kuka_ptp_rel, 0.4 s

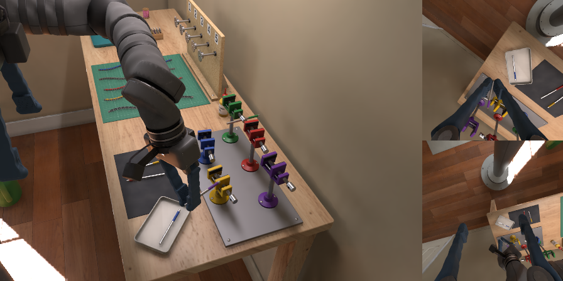R joints 111 34 -75 125 -104 125 -135, 327 -94 364, 0 0 -100, -14 99 0, 124. L joints 84 14 -88 91 -137 99 -92, 561 -42 139, 21 -10 -97, -63 74 -22, 5. Camera 540 -472 677, 10 74 -66, 99 -10 4

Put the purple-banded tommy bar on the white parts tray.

L: PTP_REL {A1 -2.72, A2 -2.24, A3 -3.70, A4 2.99, A5 -2.37, A6 6.63, A7 14.64}
L: GRIP(0.0)
